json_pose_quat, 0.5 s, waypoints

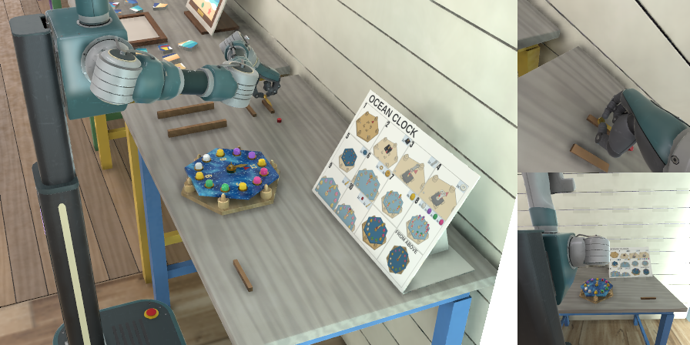R 580 245 28, 0 -2 -100, 100 5 0, 2, tips 18 33 107, 18 57 108, 7 45 63, -10 42 56, -22 41 51. Base. Camera -153 -1587 1049, 30 78 -55, 93 -36 0
{"arm": {"position": [0.580, 0.245, 0.028], "rotation": [0.007, 0.690, 0.724, -0.005], "gripper": 0.002, "thumb": [0.018, 0.033, 0.107], "index": [0.018, 0.057, 0.108], "middle": [0.007, 0.045, 0.063], "ring": [-0.010, 0.042, 0.056], "little": [-0.022, 0.041, 0.051]}, "base": [0.000, 0.000, 0.000]}

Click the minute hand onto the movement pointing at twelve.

{"arm": {"position": [0.498, 0.115, 0.060], "rotation": [0.009, 0.462, 0.887, -0.004], "gripper": 0.000, "thumb": [0.018, 0.037, 0.104], "index": [0.019, 0.052, 0.106]}}
